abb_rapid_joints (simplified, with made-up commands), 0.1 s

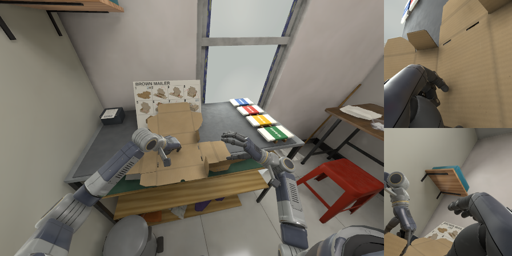R joints 61 25 -38 82 123 -83 -80, 480 -202 939, 41 85 -32, 14 29 95, 96, tips 15 -12 123, 21 104 125, 4 106 126, -12 107 122, -28 103 103. L joints 26 56 -64 90 44 -72 -13, 560 46 843, 24 16 -96, -56 83 -1, 41, tips 14 -9 124, 15 -86 126, 6 -44 74, -10 -40 66, -21 -39 60. Torso joints 479. Base. Camera 115 -10 1353, 78 -9 -62, -11 -99 0
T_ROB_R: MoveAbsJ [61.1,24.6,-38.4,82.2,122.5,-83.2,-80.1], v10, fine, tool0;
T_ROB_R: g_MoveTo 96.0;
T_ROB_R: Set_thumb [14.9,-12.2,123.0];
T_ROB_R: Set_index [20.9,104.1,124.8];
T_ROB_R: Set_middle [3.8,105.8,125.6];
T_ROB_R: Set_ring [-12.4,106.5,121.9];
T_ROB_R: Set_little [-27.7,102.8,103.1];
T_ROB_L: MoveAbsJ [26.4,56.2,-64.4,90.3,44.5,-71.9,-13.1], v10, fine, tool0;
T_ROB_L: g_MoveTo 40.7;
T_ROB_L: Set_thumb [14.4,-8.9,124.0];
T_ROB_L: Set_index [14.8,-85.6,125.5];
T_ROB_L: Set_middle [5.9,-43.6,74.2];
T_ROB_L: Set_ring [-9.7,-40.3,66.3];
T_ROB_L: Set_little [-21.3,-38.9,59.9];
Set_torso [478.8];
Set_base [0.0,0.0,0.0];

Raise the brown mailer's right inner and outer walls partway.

T_ROB_R: MoveAbsJ [60.9,32.0,-37.7,68.6,127.7,-89.8,-84.9], v600, fine, tool0;
T_ROB_R: Set_thumb [15.9,-13.0,122.8];
T_ROB_R: Set_index [20.9,105.3,124.4];
T_ROB_R: Set_middle [3.9,105.2,125.2];
T_ROB_R: Set_ring [-12.4,106.7,121.8];
T_ROB_R: Set_little [-28.5,104.7,102.2];
T_ROB_L: MoveAbsJ [26.6,55.2,-65.0,89.3,44.2,-70.9,-13.6], v60, fine, tool0;
T_ROB_L: g_MoveTo 22.6;
T_ROB_L: Set_thumb [19.2,-19.1,124.0];
T_ROB_L: Set_index [16.0,-85.0,125.6];
T_ROB_L: Set_middle [6.0,-43.8,74.7];
T_ROB_L: Set_ring [-9.7,-40.3,66.6];
T_ROB_L: Set_little [-20.9,-39.6,59.9];
Set_base [-0.1,0.1,0.0];
